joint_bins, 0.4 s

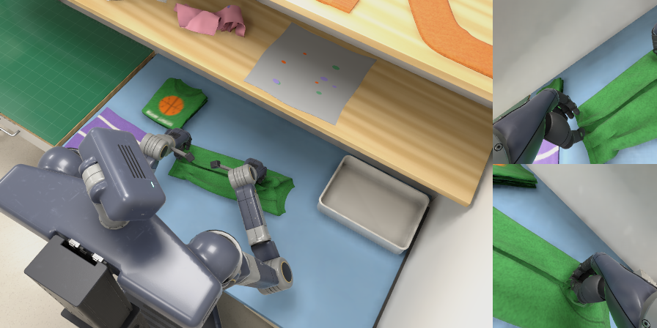R joints 35 37 -76 97 13 -75 40, 510 -81 835, -1 0 -100, 99 12 -1, 0, tips 16 51 119, 20 58 126, 3 52 124, -13 49 122, -28 51 109. L joints -69 15 64 116 -18 -80 4, 464 155 883, 7 0 -100, -99 -12 -7, 27, tips 15 -26 124, 21 -67 125, 4 -68 125, -12 -68 122, -28 -70 110. Torso joints 580. Base. Camera -202 -395 2224, 47 22 -86, 50 -87 6

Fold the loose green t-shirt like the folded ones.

142 116 117 138 110 137 128 0 128 128 128 128 128 128 128 128 128 128 128 128 128 128 128 128 128 128 128 128 128 128 71 128 128 128 128 128 128 128 128 128 128 128 128 128 128 128 128 128 128 128
